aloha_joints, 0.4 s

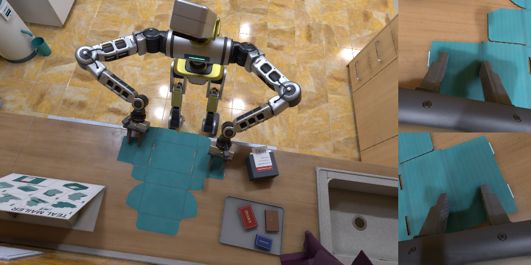R joints 104 57 -119 125 -141 68 94, 493 -242 19, 69 -11 -71, -17 -99 0, 45. L joints 108 41 -125 108 -133 45 82, 562 160 18, 69 -12 -72, -17 -99 0, 45. Torso joints 372. Base. Camera 836 63 1120, -37 0 -93, -14 99 5
[1.892, 0.716, -2.180, 1.888, -2.317, 0.794, 1.425, 0.41, 1.812, 0.992, -2.074, 2.184, -2.469, 1.179, 1.645, 0.40, 0.372, 0.000, 0.000, 0.000]

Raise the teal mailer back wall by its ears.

[1.976, 0.664, -2.163, 1.802, -2.015, 0.815, 1.263, 0.41, 1.902, 0.963, -2.004, 2.052, -2.146, 1.128, 1.392, 0.41, 0.371, 0.000, 0.000, 0.000]
